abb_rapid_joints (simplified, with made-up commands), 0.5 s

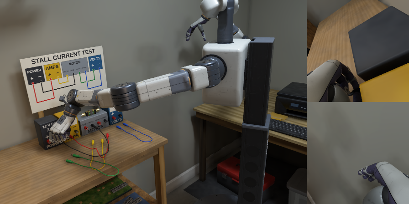R joints -48 83 104 120 99 -106 23, 326 -445 372, 0 0 -100, 100 0 0, 96, tips 15 -12 123, 21 106 124, 4 106 125, -13 107 122, -28 104 102. L joints 81 47 -93 64 52 -78 102, 674 478 31, 9 -5 -99, -25 -97 3, 0, tips 16 -37 105, 19 -56 107, 7 -45 63, -10 -43 56, -22 -42 51. Torso joints 690. Base. Camera -215 1257 614, 43 -83 -35, -90 -44 -6
T_ROB_R: MoveAbsJ [-48.0,82.6,103.7,119.7,98.9,-106.5,23.4], v10, fine, tool0;
T_ROB_R: g_MoveTo 96.0;
T_ROB_R: Set_thumb [14.9,-12.0,123.1];
T_ROB_R: Set_index [21.1,105.6,124.2];
T_ROB_R: Set_middle [3.9,106.3,125.3];
T_ROB_R: Set_ring [-12.6,106.7,121.6];
T_ROB_R: Set_little [-28.1,104.4,102.2];
T_ROB_L: MoveAbsJ [80.8,47.4,-92.9,63.9,52.2,-77.5,101.8], v10, fine, tool0;
T_ROB_L: g_MoveTo 0.0;
T_ROB_L: Set_thumb [15.9,-36.7,104.8];
T_ROB_L: Set_index [18.7,-55.6,107.4];
T_ROB_L: Set_middle [6.6,-44.5,63.1];
T_ROB_L: Set_ring [-9.9,-43.1,55.8];
T_ROB_L: Set_little [-21.8,-41.7,50.8];
Set_torso [690.3];
Set_base [0.0,0.0,0.0];

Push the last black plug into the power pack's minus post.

T_ROB_R: MoveAbsJ [-48.3,82.6,103.3,119.3,98.6,-106.0,23.1], v10, fine, tool0;
T_ROB_L: MoveAbsJ [80.8,40.7,-92.2,55.6,52.2,-80.4,105.0], v80, fine, tool0;
T_ROB_L: g_MoveTo 0.4;
T_ROB_L: Set_thumb [20.2,-55.4,93.9];
T_ROB_L: Set_index [22.8,-37.6,94.4];
T_ROB_L: Set_middle [6.6,-44.1,63.2];
T_ROB_L: Set_ring [-10.0,-43.4,55.7];
T_ROB_L: Set_little [-21.4,-41.8,50.7];
Set_base [-0.1,0.1,0.0];
